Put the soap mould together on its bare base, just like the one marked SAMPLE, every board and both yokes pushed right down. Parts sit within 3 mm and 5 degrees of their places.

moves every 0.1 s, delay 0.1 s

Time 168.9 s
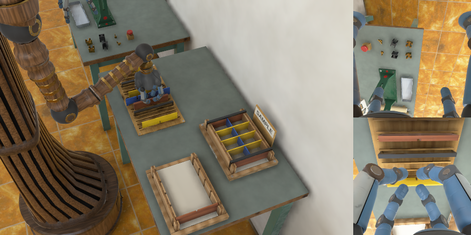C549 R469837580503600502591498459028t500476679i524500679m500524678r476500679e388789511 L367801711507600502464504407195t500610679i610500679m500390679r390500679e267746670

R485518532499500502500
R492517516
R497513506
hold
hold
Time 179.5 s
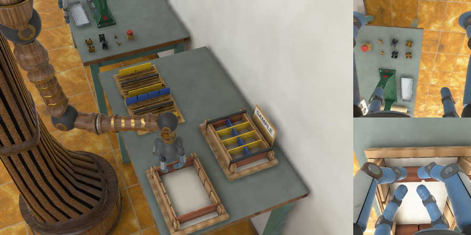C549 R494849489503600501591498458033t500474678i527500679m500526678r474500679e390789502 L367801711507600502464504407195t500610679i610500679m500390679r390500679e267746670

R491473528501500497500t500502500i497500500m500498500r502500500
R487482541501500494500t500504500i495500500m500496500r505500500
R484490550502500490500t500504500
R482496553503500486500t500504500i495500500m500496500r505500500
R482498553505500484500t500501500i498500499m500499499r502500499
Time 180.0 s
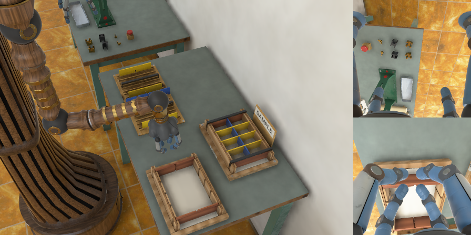C549 R490836507513599501590489458027t500477679i523500679m500523679r477500679e380789496 L367801711507600502464504407195t500610679i610500679m500390679r390500679e267746670

R482499553507499485500t500504498i492500497m500493497r507500497
R482501554508498488500t500501500i499500500m500499500r501500500
R483501555508498493500t500504498i493500497m500494497r506500497e489497486
R484501555508498498500t500507497i489500495m500490495r511500495
R484501555507498501500t500499500i501500500m500501500r499500500
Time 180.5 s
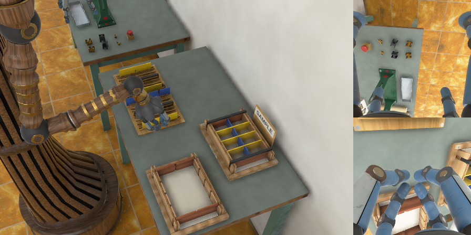C549 R482835537535593511586472457019t500481678i518500678m500519677r482500678e366787484 L367801711507600502464504407195t500610679i610500679m500390679r390500679e267746670

R484500555506499502500t500501500i498500499m500498500r502500499
R484499555504499503500t500496503i508500504m500506504r493500504
R484499554502498504500t500500501i500500501m500501501r499500501
R484500554499499505500t500504498i494500497m500495497r506500497
R484502555497500504500t500499501i503500502m500502502r497500502
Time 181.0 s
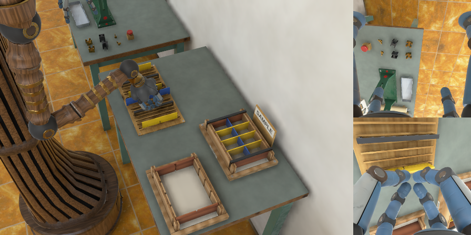C549 R474835569531593519588479457016t500482678i517500677m500518677r483500677e372789492 L367801711507600502464504407195t500610679i610500679m500390679r390500679e267746670

R484505555496500501500i505500502
R485508553496500499500
R486513545497500499500r497500501
R488517534499500499500
R493517519
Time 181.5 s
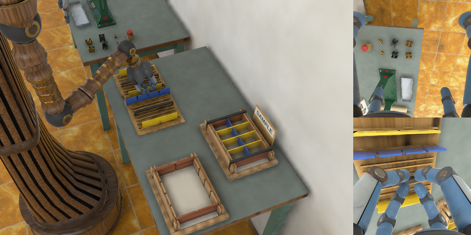C549 R466840599529595511588478458019t500481679i519500679m500519679r481500679e383789508 L367801711507600502464504407195t500610679i610500679m500390679r390500679e267746670

R497514507501500499500
R498508500
hold
hold
hold
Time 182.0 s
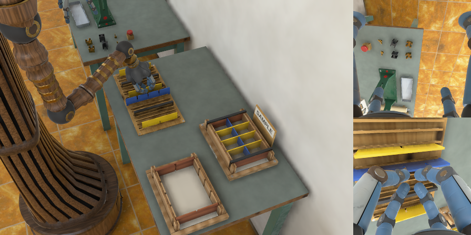C549 R465846605530595511588477458019t500481679i520500679m500519679r480500679e384789511 L367801711507600502464504407195t500610679i610500679m500390679r390500679e267746670

R500505499
R500512499
R500517499
R500519498
R500519499
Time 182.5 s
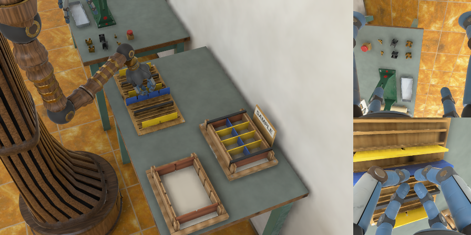C549 R465851605530595511588477458019t500481679i520500679m500519679r480500679e384789511 L367801711507600502464504407195t500610679i610500679m500390679r390500679e267746670

R499517499t500503500i497500500m500497500r503500500
R499511499t500506500i495500500m500495500r505500500
R499506498m500494500
R499503498t500506500i495500500m500494500r505500500
Rt500500499i495500500m500499500r500500499
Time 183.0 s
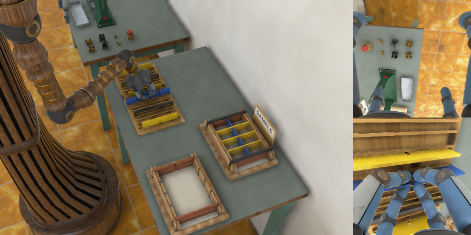C549 R465859605530595511588477458011t500485679i516500679m500516680r484500679e384789511 L367801711507600502464504407195t500610679i610500679m500390679r390500679e267746670

Rt500502499i499500499m501497498r502499499
Rt500506496i493500495m501490494r508499495
Rt500511494i487501491m501483490r515499492
R500500499t500513493i483501490m501480489r518499490
R500498499i485501491m501481489
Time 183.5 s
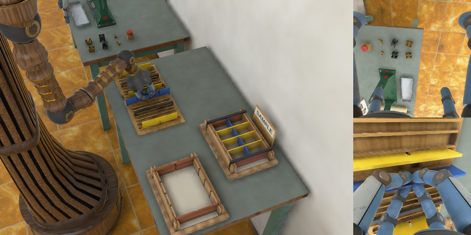C549 R465859605530595512588477458007t500487679i513499678m499514679r486501678e384789510 L367801711507600502464504407195t500610679i610500679m500390679r390500679e267746670

R500489499
R500476498
R500460496r516498490
R502449491
R508451477500504500500
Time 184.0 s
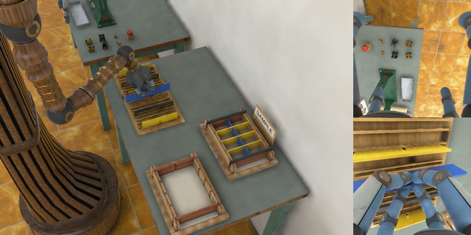C549 R465849604530595512588477458005t500488678i512499677m499513679r486501678e384789510 L367801711507600502464504407195t500610679i610500679m500390679r390500679e267746670

R513461461500510500500
R517476451500513500500
R518489446499515500500
R519496444499517500500i486503492m502483490r516497491
R519499444499517500500
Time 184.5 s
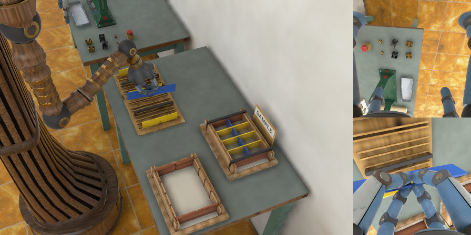C549 R472831583532594507579478443005t500488678i512499677m499513679r486501678e380790504 L367801711508600502464504407195t500610679i610500679m500390679r390500679e267746670

R519500445499518500500
R518500446499519500500e497499489
R517500446499520500500m503482489r516496490
R517500447499521499500
R518499446500521499500
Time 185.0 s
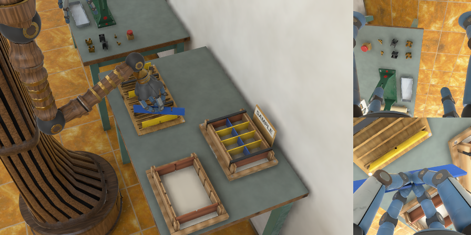C549 R482832552532595495554478419005t500488678i512499678m499513679r486501678e377789497 L367801711507600502464504407195t500610679i610500679m500390679r390500679e267746670

R518499447500521500500
R518499447499521500500
R519499447499520500500
R518500447499520500500
R518500447499520499500t499512493r516495491
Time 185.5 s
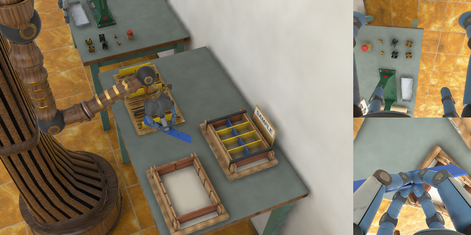C549 R492831522527595483518478404005t500488679i512499678m499513679r487501678e378789498 L367801711508600502464504407195t500610679i610500679m500390679r390500679e267746670

R518499446499520499500
R518499445500519500500
R519500446500518500500
R519501445499517500500
R519503444499515499500
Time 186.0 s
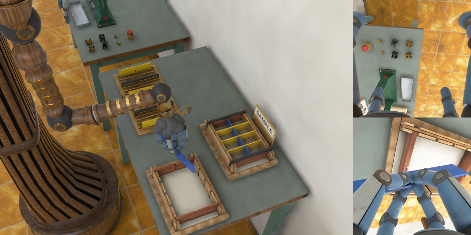C549 R501832492519595475481478404005t500488679i512499678m499513679r486501678e387789502 L367801711508600502464504407195t500610679i610500679m500390679r390500679e267746670

R518506446499514499500t499512493i486504492r517494490
R515510452499511500500
R513514462499508499500
R508515477499504499500
R503514490
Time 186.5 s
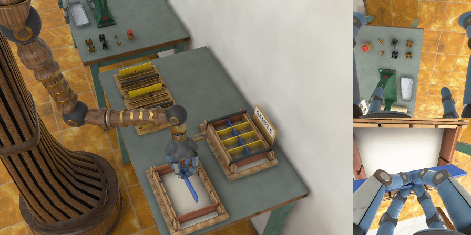C549 R510837465511595470459477412006t500488679i512499678m499513679r487501678e401787506 L367801711507600502464504407195t500610679i610500679m500390679r390500679e267746670

R500508497
hold
hold
R500500500
hold
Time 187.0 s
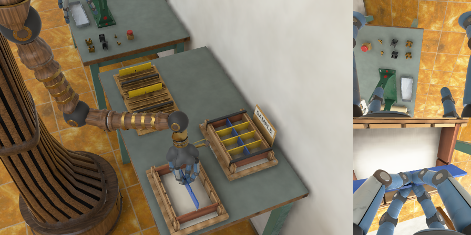C549 R511840462512595470458477412006t500488679i512499678m499513679r487501678e401787505 L367801711507600502464504407195t500610679i610500679m500390679r390500679e267746670

hold
R500502499501501500500
R500504499502502500500t499512493i487504492m504483490r517493490
R499505499502502500500
R499504499t499513493
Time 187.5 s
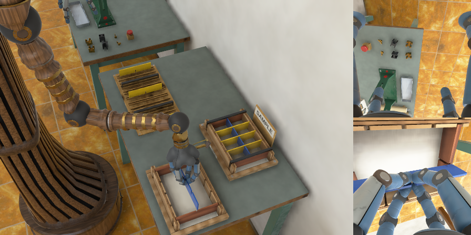C549 R511842463511595471457478413006t500488679i513499678m499513679r487501678e402787506 L367801711507600502464504407195t500610679i610500679m500390679r390500679e267746670

R499504499t499513493
R499504499t499513493
R499505499t499513492i487505492
R500504499t499513492r517492489
R500502499t499513492
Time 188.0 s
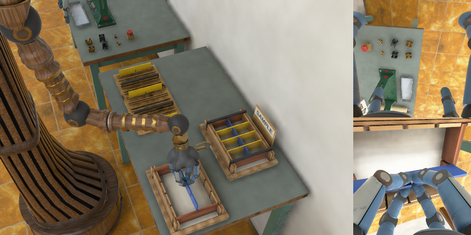C549 R511845463511595471456479413005t500488679i513499678m499513679r486501678e402787505 L367801711507600502464504407195t500610679i610500679m500390679r390500679e267746670

Rt499512492
R499500499t499512493r517492490
Rt499513493
Rt499513493
R499504498t499513493
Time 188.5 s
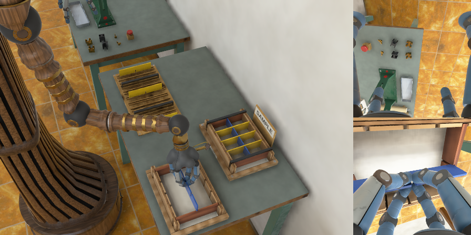C549 R511845463511595471456479413005t500488679i513499678m499513679r487501678e402787505 L367801711507600502464504407195t500610679i610500679m500390679r390500679e267746670

R499508498t499513492
R499512499t499513492
R500515499t499513492
R499517499t499513492
R499516499t499513492r517491489
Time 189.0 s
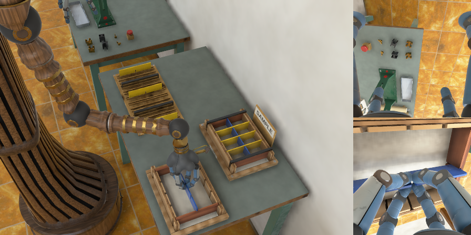C549 R511851463511595471456479413005t500488679i513499678m499513679r486501678e402787505 L367801711507600502464504407195t500610679i610500679m500390679r390500679e267746670

R499513499t498513492
R499508499t498513492
R499504499t498513493i487505493
Rt498513493
Rt498513493
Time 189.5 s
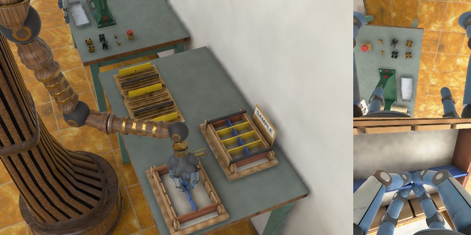C549 R511855463511595471456479413005t500488679i513500678m499513679r487501678e401787505 L367801711508600502464504407195t500610679i610500679m500390679r390500679e267746670

Rt498513492m504483490
Rt499510494i490504494m503487492r513493492
R499502498t500503498i497501498m501495498r504497498
R499501498t500499500i501500500m500501500r499500500
Rt500499500i501500500m500501500r499500500
R499501499t500498500i502501500m501502500r498500500
Rt500498500i503501500m501502500r498499500
Rt500493500i507501500m501506500r494499500
Rt500492500i509501501m502508500r492498500
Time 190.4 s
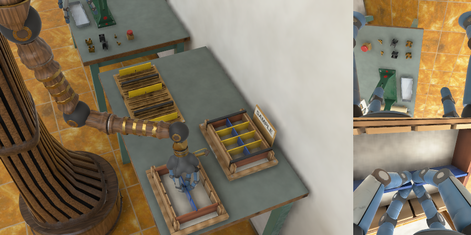C549 R511856463511595471456479413011t500485679i515499678m498516679r484502678e401787505 L367801711507600502464504407195t500610679i610500679m500390679r390500679e267746670

Ri506500501m501506500r494499501
Rt500498500i502500501m501503500r498499501
hold
R500498499m500499500
R500491499
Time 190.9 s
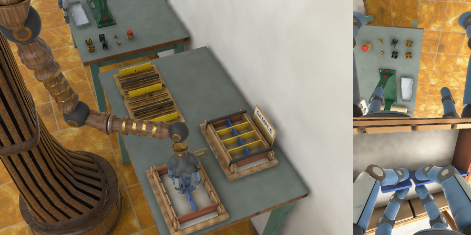C549 R511856463511595471456479413024t500478679i522500679m500522679r478500679e401787505 L367801711507600502464504407195t500610679i610500679m500390679r390500679e267746670

R499482499
R499473498
R498466501
R494467514501497500500
R488473528502494500500t500502500i498500500m500498500r502500500
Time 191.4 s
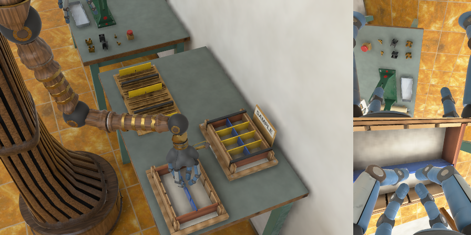C549 R510842464512595472457479412023t500478679i521500679m500521679r478500679e401787505 L367801711507600502464504407195t500610679i610500679m500390679r390500679e267746670

R482482541503491499500t500503499i495500498m500495498r505500498
R477490550504488498500t500502500i498500500m500498500r502500500
R476495552506486496500
R476498552508484494500m500501501
R477500551508482493500e460500475
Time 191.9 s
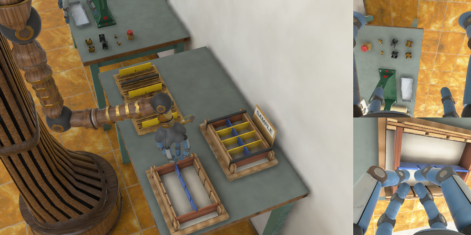C549 R500834490523596482476488404019t500481679i519500679m500519679r481500679e385789500 L367801711507600502464504407195t500610679i610500679m500390679r390500679e267746670

R477501550508482492500
R478502550508481493500
R478501551507480495500
R478501552505480497500
R477501553502480498500
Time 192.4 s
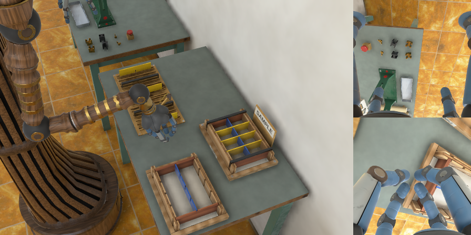C549 R489834520537593504511500401019t500481679i519500679m500519679r480500679e366788488 L367801711507600502464504407195t500610679i610500679m500390679r390500679e267746670

R478501553500480499500
R478500552500480500500
R478500552500480500500e506500498
R478500552499480499500e509501500
R478500552497481499500e512502506
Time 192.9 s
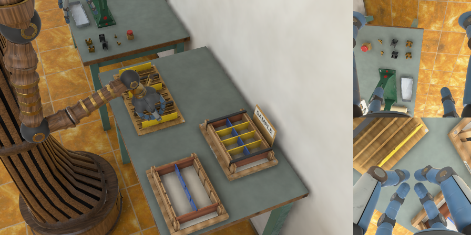C549 R478835550535592516547498412019t500481679i519500679m500519679r480500679e365787486 L367801711507600502464504407195t500610679i610500679m500390679r390500679e267746670

R478499552496482500500
R478499553494483499500
R478500553492483498500
R478500553492484497500
R478501553493486495500
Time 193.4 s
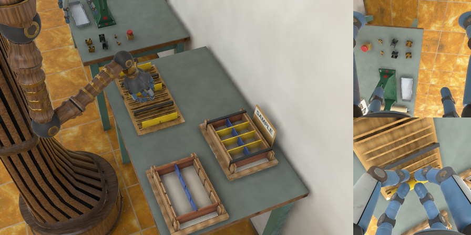C549 R466835581532594516573486433019t500481679i519500679m500519679r480500679e373789493 L367801711507600502464504407195t500610679i610500679m500390679r390500679e267746670

R477505553494487495500
R477509552495488495500
R481514544497489495500
R485518533499492496500
R491519519500495498500
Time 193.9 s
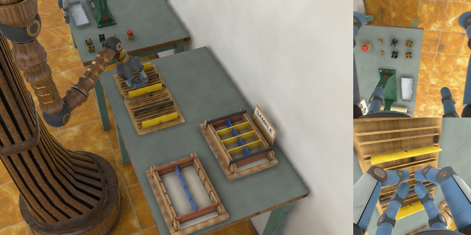C549 R456840609537592513584472454019t500481679i519500679m500519679r480500679e381789507 L367801711507600502464504407195t500610679i610500679m500390679r390500679e267746670

R496515507501497499500
R498508500501498500500
R499502498
hold
hold
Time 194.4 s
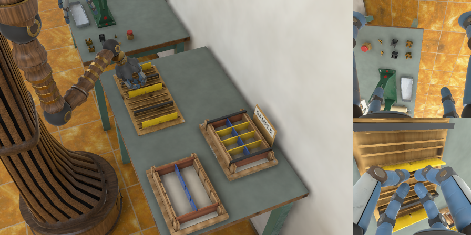C549 R454846613538591515586471458019t500481679i519500679m500519679r480500679e381789509 L367801711507600502464504407195t500610679i610500679m500390679r390500679e267746670

R500506498
R500513498
R500518499
R500520499
R499519499
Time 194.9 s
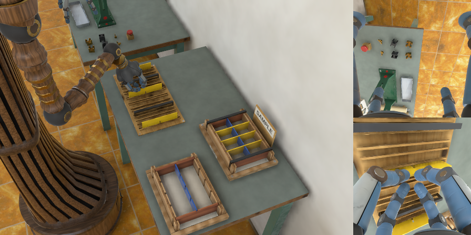C549 R454852613538591514586471457019t500481679i519500679m500519679r480500679e381789509 L367801711507600502464504407195t500610679i610500679m500390679r390500679e267746670

R499517498t500503500i497500500m500497500r503500500
R499512498t500505500i495500500m500495500r505500500
R499507499t500505500i495500500m500494500r506500500
R499503499t500505500i495500500m500494500r506500500
R500501498t500501499i499500499m500498499r502500499
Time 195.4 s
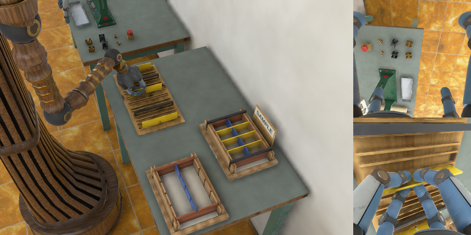C549 R454860613538591515586471457011t500485679i516500679m500516680r484500680e381789509 L367801711507600502464504407195t500610679i610500679m500390679r390500679e267746670

Rt500504497i493500496m501492495r507499495
Rt500509494i486500491m501485490r514499491
Rt500512493i482501489m501482488r518499489
Ri484501491m501483490
Ri485502491
Ri486502492r516498491
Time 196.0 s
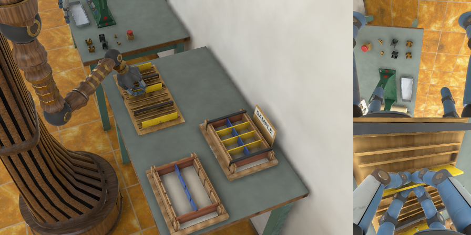C549 R454860613538591515586471457007t500487678i512499677m499513678r487501678e381789508 L367801711507600502464504407195t500610679i610500679m500390679r390500679e267746670

hold
R499498499
hold
hold
hold
R500489499i486503491m502484490r516497490
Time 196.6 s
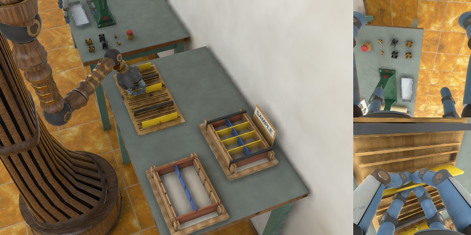C549 R454860613538591515586471457007t500487678i512499677m499513678r487501678e381789508 L367801711507600502464504407195t500610679i610500679m500390679r390500679e267746670

R500475498
R501458495
R503447489
R508451474
R514463458i486504492m503484491r516496491
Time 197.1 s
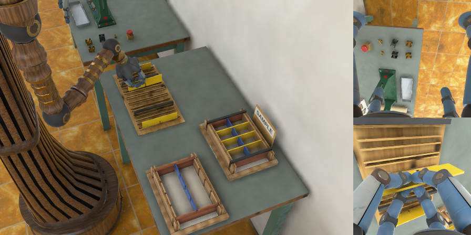C549 R455840609538591516586471458006t500487678i512499677m499513678r487501678e380789507 L367801711507600502464504407195t500610679i610500679m500390679r390500679e267746670

R519478447
R520490442e487499470
R521497440
R521500440
R521500440m503484490r516495490
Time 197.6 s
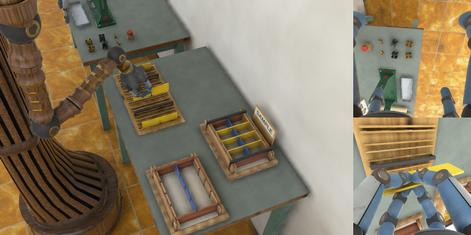C549 R465832579538591515586472458006t500487678i513499678m499513678r487501678e373789492 L367801711508600502464504407195t500610679i610500679m500390679r390500679e267746670

R519500441
R519499441
R520500440e488495481
R521500440e490495484
R520500440e491496489
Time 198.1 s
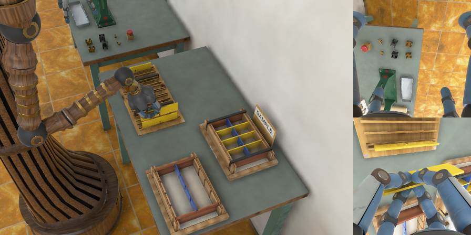C549 R476832546538591515586472458006t500487678i513499678m499513678r487501678e364786480 L367801711508600502464504407195t500610679i610500679m500390679r390500679e267746670

R520499440i486505492r516494490e492498492
R520499440e495499495
R520500441e499499499
R520500441e502500502
R520500440e506502504
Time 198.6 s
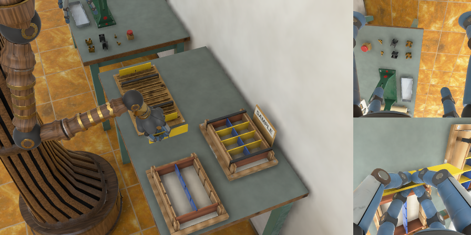C549 R487832513538591515586472458006t500487678i513499678m499513678r487501678e361785477 L367801711508600502464504407195t500610679i610500679m500390679r390500679e267746670

R520500440
R520500440
R520500440
R520500440i486506492r516493490
R520500442
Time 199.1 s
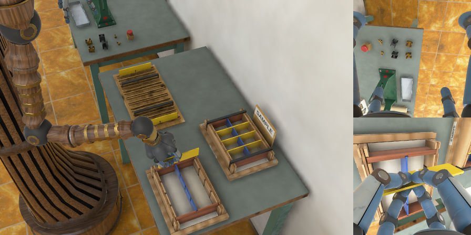C549 R498832480538591516586472458006t500487678i513499678m499513678r487501678e369788483 L367801711508600502464504407195t500610679i610500679m500390679r390500679e267746670

R517502450
R514504458
R513504462
R513508462
R512514463
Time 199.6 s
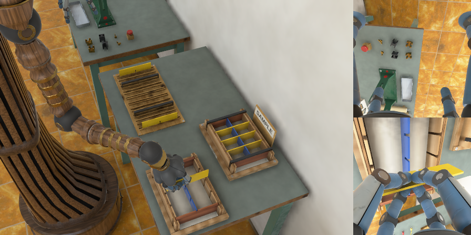C549 R506834454538591516586471458006t500487678i513499678m499513678r487501678e393789501 L367801711507600502464504407195t500610679i610500679m500390679r390500679e267746670

R508516474
R504514487e513497504
R501508495m504484491r516492490
R499502499
R499500500499501500500
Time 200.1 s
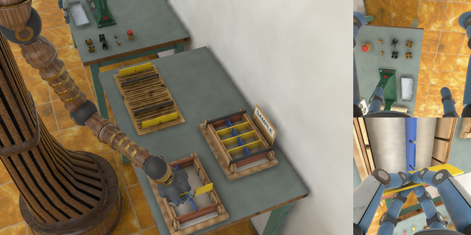C549 R509841445538591515586471458007t500487678i513499678m499513678r487500678e408786506 L367801711507600502464504407195t500610679i610500679m500390679r390500679e267746670

hold
hold
R500502499
R499504499499501500500
R499505499
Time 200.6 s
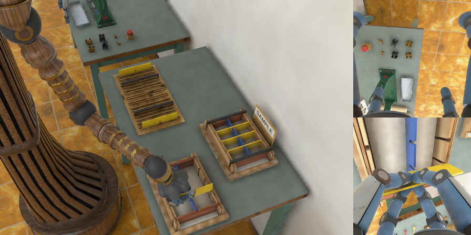C549 R509842445538591514586471457006t500487678i513499678m499513678r487500678e407786506 L367801711507600502464504407195t500610679i610500679m500390679r390500679e267746670

R499505499
R500504499
R500504499
R500504499i486507492m505484490r516491490
R499504499
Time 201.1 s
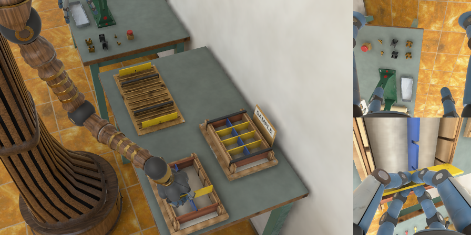C549 R509844445538591513585471457006t500487678i513499678m499513678r487500678e406786506 L367801711507600502464504407195t500610679i610500679m500390679r390500679e267746670

R499503500
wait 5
R499500499
hold
hold
R499504499
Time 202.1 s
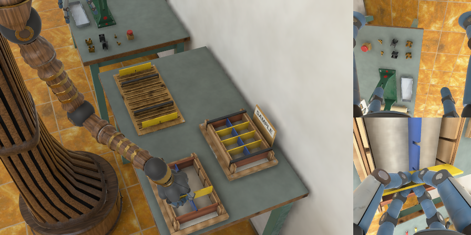C549 R509846445538591513585471457006t500487678i513499678m499513678r487500678e406786506 L367801711507600502464504407195t500610679i610500679m500390679r390500679e267746670

R499508499
R500512499
R500515499
R499517499
R499516499
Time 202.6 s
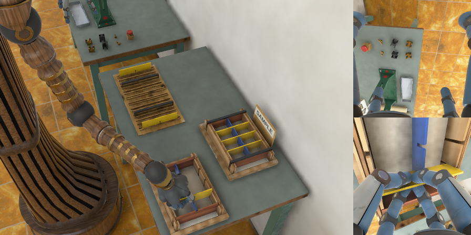C549 R509852445538591513585471457006t500487678i513499678m499513678r487500678e405786505 L367801711507600502464504407195t500610679i610500679m500390679r390500679e267746670

R499513500
R499508499
R499504499
hold
hold
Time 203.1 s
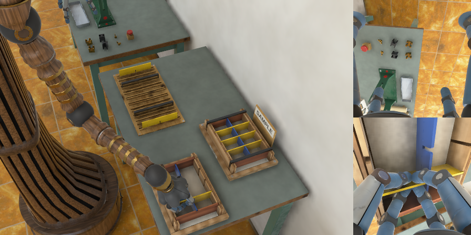C549 R509856445539591513585470457006t500487678i513499678m499513678r487500678e405786505 L367801711508600502464504407195t500610679i610500679m500390679r390500679e267746670

hold
R499502499t500506497i493504496m503492495r508496495
R499501499t500501500i499500500m500500501r501500500
Rt500499500i501500500m500501500r499500500
Rt500498500i502500500m500501500r499499500
Rt500497499i502501499m501502499r498499499
Rt500497500i503501500m501503500r497499500
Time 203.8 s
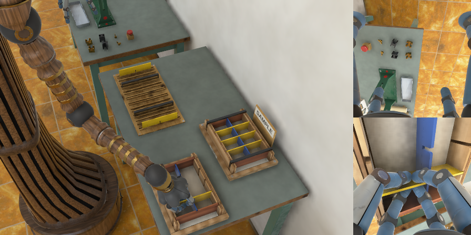C549 R509856445538591513585471457010t500485678i514499678m498515679r485502679e405787505 L367801711507600502464504407195t500610679i610500679m500390679r390500679e267746670

Rt500494500i507501500m501507500r493498500
Rt500494501i508501501m501507500r492498501
R499499499t500497501i505501501m501504500r495499501
Rt500499501r498500501
hold
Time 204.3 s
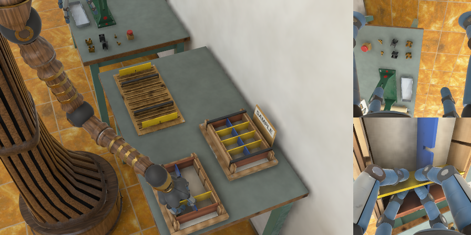C549 R509856445538591513585471457023t500478678i521500678m500521678r478500679e405787505 L367801711507600502464504407195t500610679i610500679m500390679r390500679e267746670

R500498499i501500501
R500491499
R499482499
R499473499
R498466502e504498504
